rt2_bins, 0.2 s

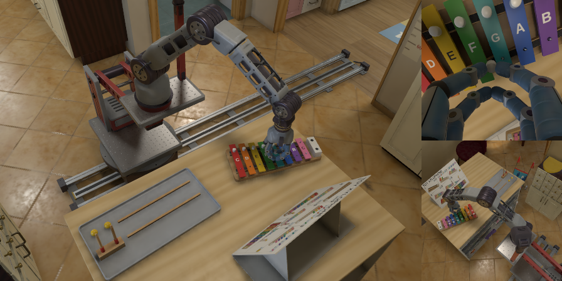R 904 206 95, 0 0 -100, 64 77 0, 8, tips 18 -12 146, 18 12 146, -18 5 146, -18 -6 146. Base. Camera 1509 -539 1204, -54 39 -75, 56 83 2

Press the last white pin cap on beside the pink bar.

0 127 172 128 129 127 159 255 128 128 128 128 128 128 128 128 128 128 128 128 128 128 128
